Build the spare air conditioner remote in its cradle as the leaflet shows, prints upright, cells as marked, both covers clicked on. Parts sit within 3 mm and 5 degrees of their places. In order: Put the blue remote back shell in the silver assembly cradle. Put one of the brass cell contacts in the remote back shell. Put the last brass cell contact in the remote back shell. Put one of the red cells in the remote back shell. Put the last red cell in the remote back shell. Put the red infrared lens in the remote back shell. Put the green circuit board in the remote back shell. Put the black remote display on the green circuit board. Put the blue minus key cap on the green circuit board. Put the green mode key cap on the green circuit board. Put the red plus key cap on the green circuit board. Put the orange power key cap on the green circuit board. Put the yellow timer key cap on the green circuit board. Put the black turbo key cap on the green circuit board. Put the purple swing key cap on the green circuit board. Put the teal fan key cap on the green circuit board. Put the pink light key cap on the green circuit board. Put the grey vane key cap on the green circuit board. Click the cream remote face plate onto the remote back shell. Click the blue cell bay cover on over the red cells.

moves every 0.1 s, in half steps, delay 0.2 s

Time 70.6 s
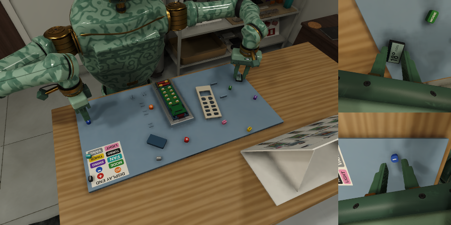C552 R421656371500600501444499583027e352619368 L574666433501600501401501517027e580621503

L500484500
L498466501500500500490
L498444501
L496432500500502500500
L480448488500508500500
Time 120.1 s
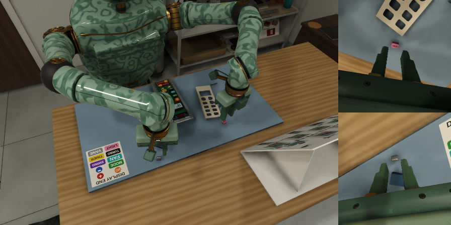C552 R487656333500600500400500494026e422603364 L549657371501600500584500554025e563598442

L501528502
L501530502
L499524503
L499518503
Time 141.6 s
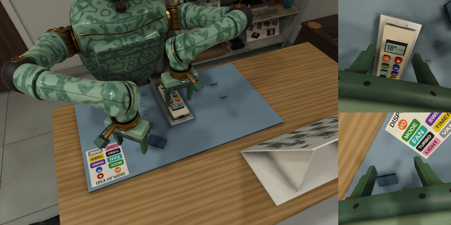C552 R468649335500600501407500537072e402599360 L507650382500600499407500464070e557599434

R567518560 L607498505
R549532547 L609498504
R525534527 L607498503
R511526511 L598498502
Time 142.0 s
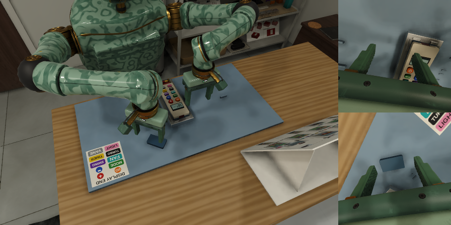C552 R481651346499600500407499537072e412600362 L526650383500600499407500464070e565599443

R501514504499500498500 L571498504
L545498504
L520498501
hold
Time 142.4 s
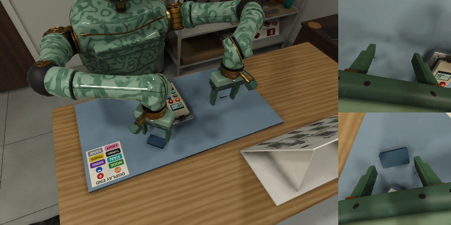C552 R485657349499600500407499537072e414603362 L547650383500600499407500464070e570600452

hold
hold
R500508500
R501518502
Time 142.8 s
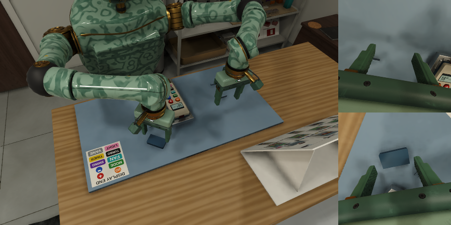C552 R485657349500600500407500537072e414603361 L549650383501600499407501464070e571600452

R499528503502500499500
R498528501
R500524500
R501518502
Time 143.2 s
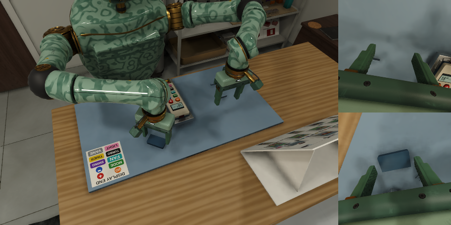C552 R485661349500600501407500537072e414606361 L549650383501600499407501464070e571600452

R499510503
R498506501500500500483
hold
hold
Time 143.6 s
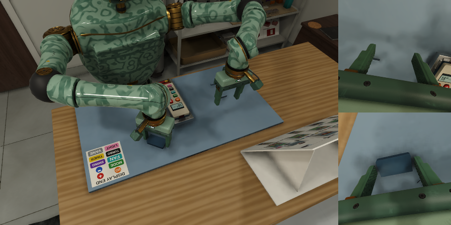C552 R485665349500600501407500537069e414608360 L549650383501600499407501464070e571600452

hold
R501496502
R501484502500500500490
R498466501
R498444501
R500432504500504500500
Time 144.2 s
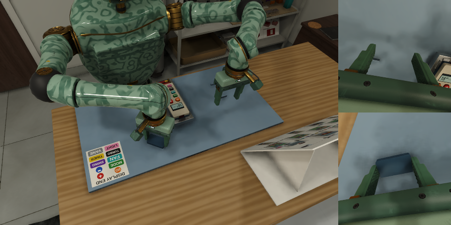C552 R485664349500600501407499537061e414608360 L549650383501600499407501464070e571600452

R502446521500520500500
R503468540498540501500
R503488563500564500500e499506498
R505496584500586500500
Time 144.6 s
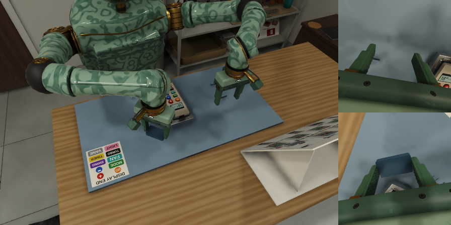C552 R485652351500600501410500543061e414601362 L549650383501600499407501464070e571600452

R504498593500598500500
R506498597502602499500
R506498598501602497500
R506500598502602499500
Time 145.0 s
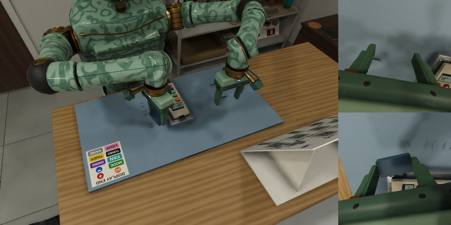C552 R486651367500600500450500586061e415602362 L549650383501600499407501464070e571600452

R506498597502602499500e540528508
R506498598503602501500
R506500598503604501500
R506500597502600499500
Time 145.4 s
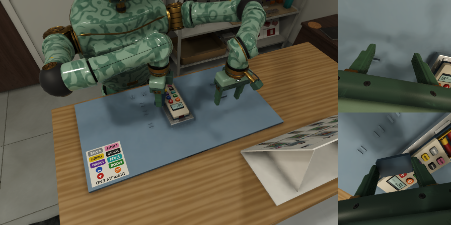C552 R488651388500600499524501597061e422606363 L549650383501600499407501464070e571600452

R505498584502590499500
R504498569503574501500
R503502546503548501500
R502506523500524500500
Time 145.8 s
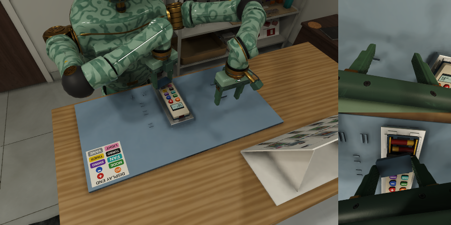C552 R490651408500600499583500556061e433612368 L549650383501600499407501464070e571600452

R499512509
R499516503500502500500
R498510501
hold
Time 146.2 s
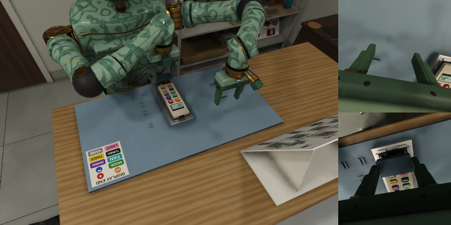C552 R491652414499600500594501535061e438615370 L549650383501600499407501464070e571600452

hold
R499504503
R499508503500498500500
R498508501
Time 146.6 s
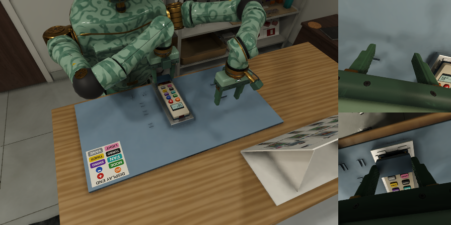C552 R490654414499600500594501535061e438616370 L549650383501600499407501464070e571600452

R498506501
R499506503
R499508503e502514499
R498508501
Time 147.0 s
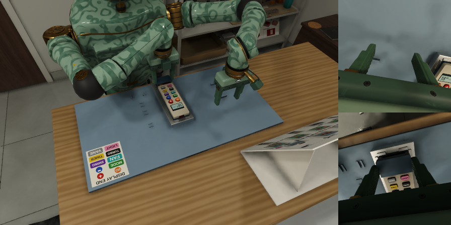C552 R490655414499600500593501536061e437617370 L549650383501600499407501464070e571600452

R500506500
hold
hold
hold
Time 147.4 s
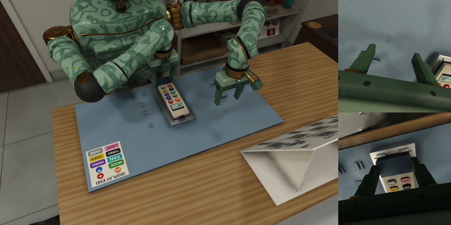C552 R490657414499600500593501536061e438619370 L549650383501600499407501464070e571600452

R499502503
R499504503
R498506501
R498506501
R498508501
